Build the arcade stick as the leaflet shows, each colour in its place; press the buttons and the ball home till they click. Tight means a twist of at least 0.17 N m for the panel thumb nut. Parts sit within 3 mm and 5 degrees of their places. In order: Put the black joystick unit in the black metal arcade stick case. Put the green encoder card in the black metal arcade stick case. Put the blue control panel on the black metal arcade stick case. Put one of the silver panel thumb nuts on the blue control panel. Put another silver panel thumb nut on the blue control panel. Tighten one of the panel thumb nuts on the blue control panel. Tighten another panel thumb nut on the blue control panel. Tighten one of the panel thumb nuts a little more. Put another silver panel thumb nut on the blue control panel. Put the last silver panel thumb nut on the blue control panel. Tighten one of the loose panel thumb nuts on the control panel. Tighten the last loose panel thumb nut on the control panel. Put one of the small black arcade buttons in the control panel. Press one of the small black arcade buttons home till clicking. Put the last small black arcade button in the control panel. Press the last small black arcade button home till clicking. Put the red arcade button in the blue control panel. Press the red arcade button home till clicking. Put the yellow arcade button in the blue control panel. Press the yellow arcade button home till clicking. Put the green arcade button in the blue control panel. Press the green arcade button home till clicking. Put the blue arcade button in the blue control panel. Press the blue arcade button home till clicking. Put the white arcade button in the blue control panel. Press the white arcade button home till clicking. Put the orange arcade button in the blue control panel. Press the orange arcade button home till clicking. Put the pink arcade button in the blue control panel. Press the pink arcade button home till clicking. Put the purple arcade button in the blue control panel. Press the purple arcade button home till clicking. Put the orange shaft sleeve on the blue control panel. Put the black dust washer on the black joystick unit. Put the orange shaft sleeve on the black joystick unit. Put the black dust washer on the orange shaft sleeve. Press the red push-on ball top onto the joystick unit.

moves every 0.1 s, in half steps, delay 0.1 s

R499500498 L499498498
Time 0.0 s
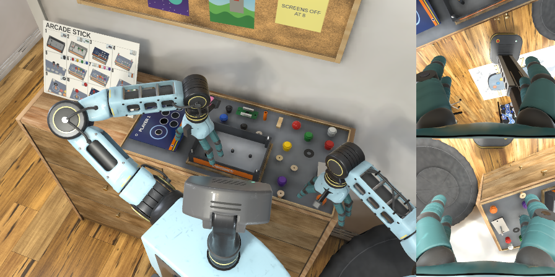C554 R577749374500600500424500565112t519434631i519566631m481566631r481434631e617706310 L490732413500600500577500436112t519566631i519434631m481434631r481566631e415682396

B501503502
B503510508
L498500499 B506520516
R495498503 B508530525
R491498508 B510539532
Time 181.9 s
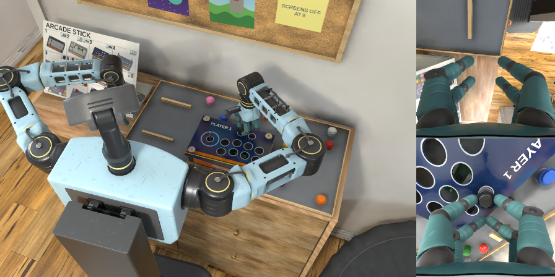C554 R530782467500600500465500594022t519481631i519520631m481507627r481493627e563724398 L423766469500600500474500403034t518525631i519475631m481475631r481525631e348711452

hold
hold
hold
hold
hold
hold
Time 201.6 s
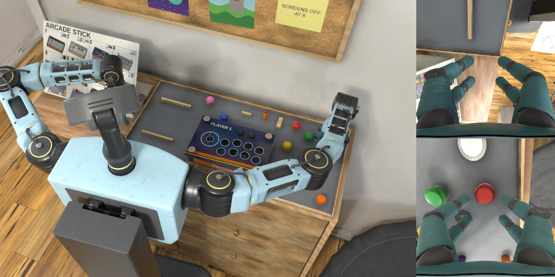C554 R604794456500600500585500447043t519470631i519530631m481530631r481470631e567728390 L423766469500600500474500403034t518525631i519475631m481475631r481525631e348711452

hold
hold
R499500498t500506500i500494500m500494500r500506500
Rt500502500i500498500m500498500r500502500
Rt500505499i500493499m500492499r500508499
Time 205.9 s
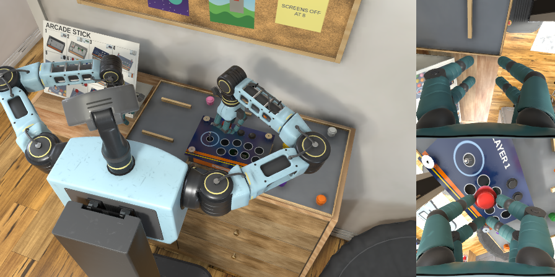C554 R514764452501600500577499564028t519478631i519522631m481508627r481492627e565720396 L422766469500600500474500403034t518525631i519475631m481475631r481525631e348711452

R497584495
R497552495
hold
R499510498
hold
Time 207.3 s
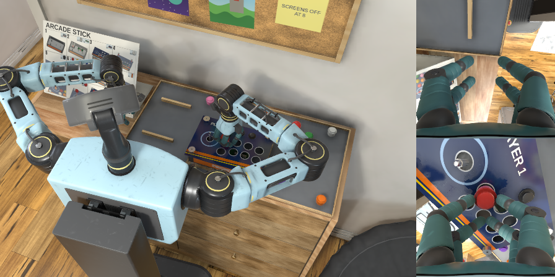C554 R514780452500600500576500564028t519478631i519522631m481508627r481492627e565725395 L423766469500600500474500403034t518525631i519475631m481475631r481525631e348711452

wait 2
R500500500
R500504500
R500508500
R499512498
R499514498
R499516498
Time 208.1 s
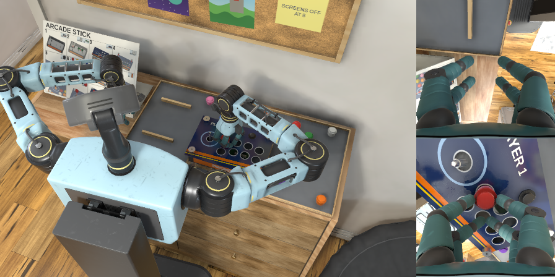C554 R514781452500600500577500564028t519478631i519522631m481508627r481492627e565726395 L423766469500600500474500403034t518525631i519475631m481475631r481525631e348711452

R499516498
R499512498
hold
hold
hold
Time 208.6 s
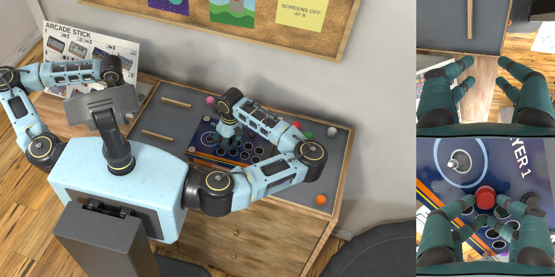C554 R514784452500600500576500564028t519478631i519522631m481508627r481492627e565727395 L423766469500600500474500403034t518525631i519475631m481475631r481525631e348711452

Ri500485495
Rt500504499i500493498
Rt500499500i500501500
Rt500498500i500502500m500503500r500497500
Rt500496500i500504500m500505500r500495500
Rt500493500i500506500m500513502r500486502
Rt500495500m500515503r500485503
Rt500499500i500502500m500513503r500487503
Rt500501500i500499500m500507502
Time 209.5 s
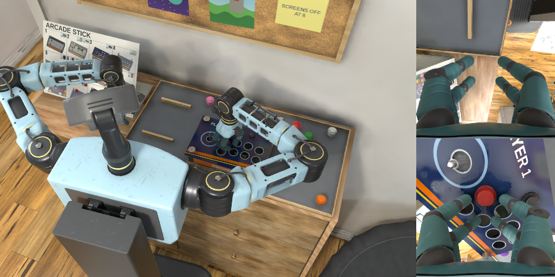C554 R514784452500600500576500564041t519471631i519528631m481518628r481482629e565727395 L423766469500600500474500403034t518525631i519475631m481475631r481525631e348711452

R501494498i500497500m500500501r500500501
R501486496t500504499i500492498m500492499r500508499
R501482496t500511500i500489500m500490501r500510501
Rt500511501i500489501m500490501r500510501
Rt500510501i500490501m500496501r500505501
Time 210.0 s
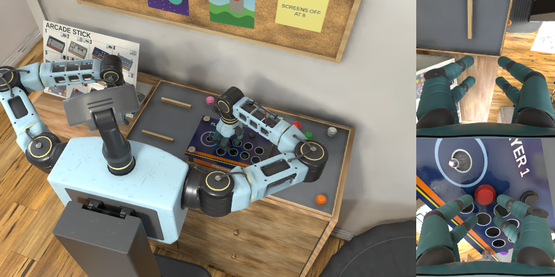C554 R514783452500600500576500564030t519476630i519522630m481519630r481481630e565727395 L423766469500600500474500403034t518525631i519475631m481475631r481525631e348711452

Rt500504500i500496500m500496500r500504500
Rt500505500i500495500m500497500r500503500
Rt500503498i500495498m500495498r500505498
Rt500501500i500499500m500501500r500501500
Rt500503499i500495498m500495498r500505498
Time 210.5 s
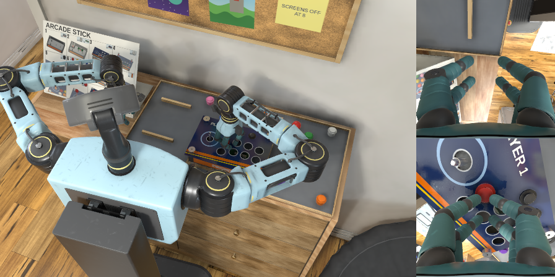C554 R514782452500600500576500564009t519487631i519512631m481512631r481488631e565726395 L423766469500600500474500403034t518525631i519475631m481475631r481525631e348711452

R499502498t500503501i500497501m500498501r500503501
R499506498t500504501
R499510498t500503500i500498501m500498501r500502501
R499514498t500505500i500496500m500496500r500504500
Rt500505500i500495500m500496500
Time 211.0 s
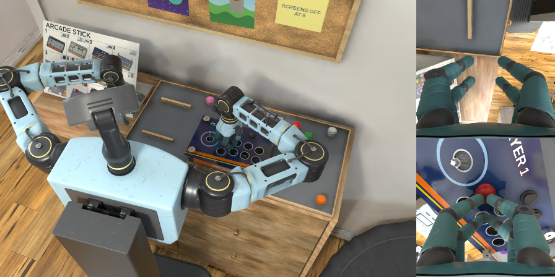C554 R514782452500600500576500564002t519491631i519509631m481508631r481493631e565726395 L422766469500600500474500403034t518525631i519475631m481475631r481525631e348711452

R501514498t500503500i500497500m500498500r500501500
Rt500505498i500492497m500494498r500507498
Rt500509496i500486494m500488495r500513495
Rt500511495i500482492m500484492r500516492
hold
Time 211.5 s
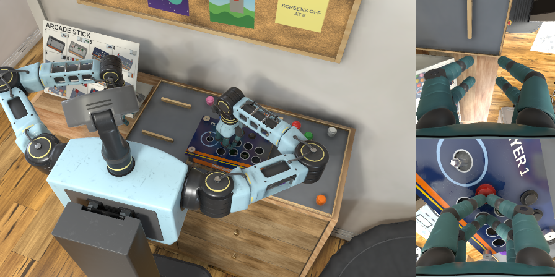C554 R514782452500600501577499564000t519495630i519508631m481507631r481495631e565727394 L422766469500600500474500403034t518525631i519475631m481475631r481525631e348711452

hold
R497500495t500506497i500487494m500487493r500512493
R499482496t500502499i500493497m500493497r500506497
R520462497498502499500t500487501i500509500m500510500r500489500
R552446499498506499500t500475501i500523500m500524500r500475500
R591448502500510500500t500477501i500522501
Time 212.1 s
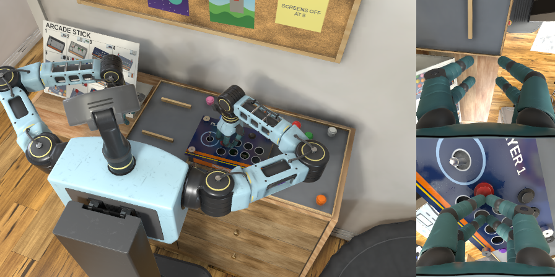C554 R515780452500600500577500564005t519489631i519510630m481510631r481491631e565726394 L423766470500600500474500403034t518525631i519475631m481475631r481525631e348711452

R622462503500512500500e521478444
R641478504500514500500i500507500e521480437
R649486504498516499500
R651490505499516498500
R651490505501516498500
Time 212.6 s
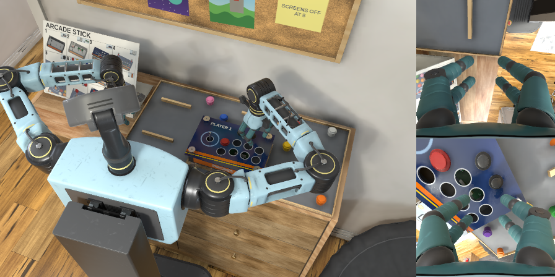C554 R539774453499600500582501557043t519470631i519530631m481530631r481470631e569722384 L423766469500600500474500403034t518525631i519475631m481475631r481525631e348711452

R651494503501516498500
R649500502501516498500
R627530502501514498500
R589572501
R552594501501506496500
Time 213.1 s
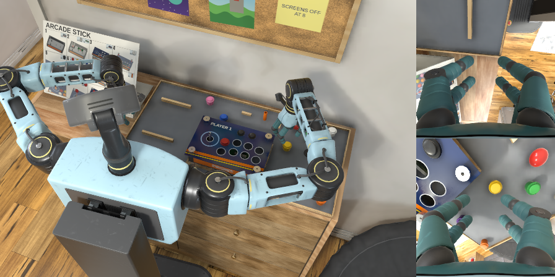C554 R566775454499600500587501549044t519470631i519530631m481530631r481470631e570722378 L423766469500600500474500403034t518525631i519475631m481475631r481525631e348711452

R523592499
R507568498
hold
R497518497
hold
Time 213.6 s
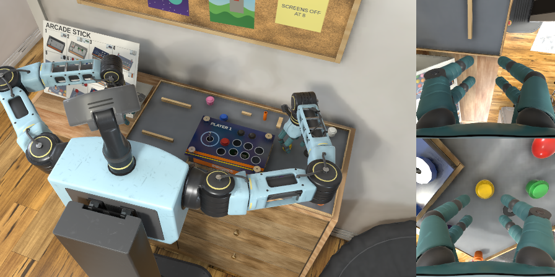C554 R571789455500600500588500547044t519470631i519530631m481530631r481470631e570726378 L423766469500600500474500403034t518525631i519475631m481475631r481525631e348711452

R499502498500500500500
hold
hold
R498502499
R498516501
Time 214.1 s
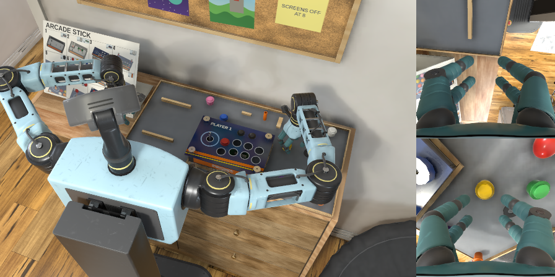C554 R571790454500600500588500547044t519470631i519530631m481530631r481470631e570726378 L423766469500600500474500403034t518525631i519475631m481475631r481525631e348711452

R498532501
R498540501
R498540499
R496528499
hold
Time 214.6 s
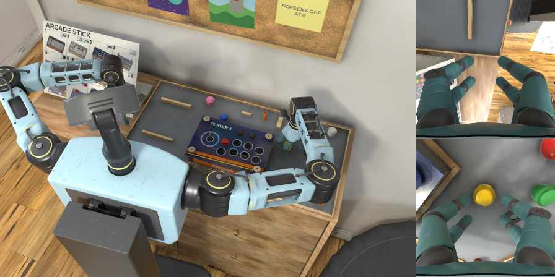C554 R571796455500600500588500547044t519470631i519530631m481530631r481470631e570727379 L423766469500600500474500403034t518525631i519475631m481475631r481525631e348711452

hold
R499500498t500506500i500494500m500494500r500506500
Rt500502500i500498500m500498500r500502500
Rt500505499i500492499m500492499r500508499
Rt500505500i500495500m500495500r500505500
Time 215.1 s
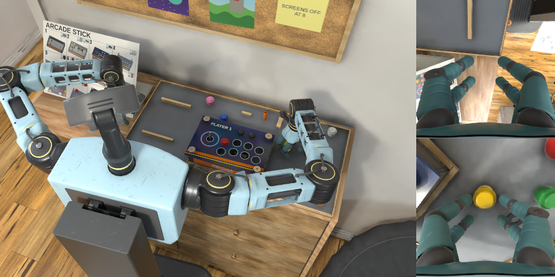C554 R571797455500600500588500547038t519473631i519527631m481527631r481473631e570728379 L423766469500600500474500403034t518525631i519475631m481475631r481525631e348711452

Ri500495500r500505500
Rt500504500i500496500m500496500r500504500
Rt500499500i500501500m500496500r500504500
Rt500504499i500495499m500496499r500504499
Rt500508498i500489497m500492498r500508498
Rt500511497i500484495m500488496r500512496
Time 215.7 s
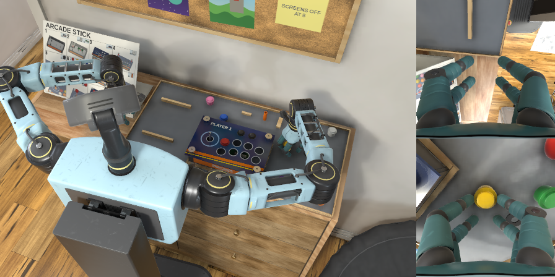C554 R571797455500600500588500547030t519477631i519523631m481519630r481481630e570728379 L423766469500600500474500403034t518525631i519475631m481475631r481525631e348711452

Ri500484495
Rt500511497i500482495m500492497r500508497
hold
hold
hold
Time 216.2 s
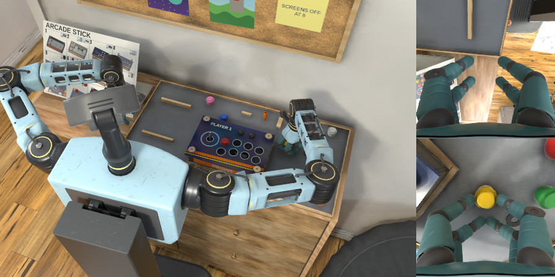C554 R571797455500600500588500547028t519478631i519522631m481508627r481493627e570728379 L423766469500600500474500403034t518525631i519475631m481475631r481525631e348711452

R499482498
R499464498
R498438499e502478499
R498418499
R496406499
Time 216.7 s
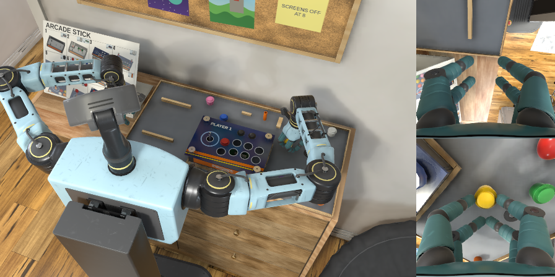C554 R571791455500600500588500547028t519478631i519522631m481507627r481493627e570727378 L423766469500600500474500403034t518525631i519475631m481475631r481525631e348711452

R494400498
R480404496500498500500
R458412494500494500500
R423438492498490499500
R393466489498486499500
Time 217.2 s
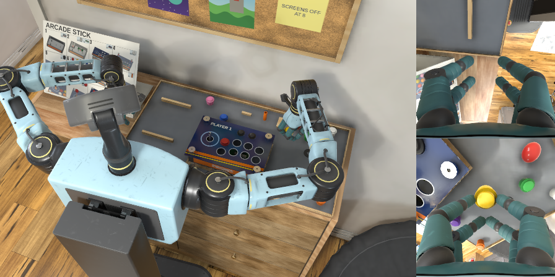C554 R568774455500600501588500548028t519478631i519522631m481507627r481493627e570722377 L423766469500600500474500403034t518525631i519475631m481475631r481525631e348711452

R372488489498484499500
R362500488499482502500
R358504485499482502500
R358508485499480502500e493498540
R365520485499482502500e489502543
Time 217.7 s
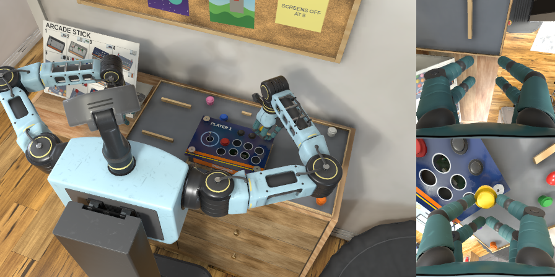C554 R544771453501600500582499557028t519478631i519522631m481507627r481493627e570722380 L423766469500600500474500403034t518525631i519475631m481475631r481525631e348711452

R377532487499484502500
R409544490499488502500
R444548492
R473536494
hold
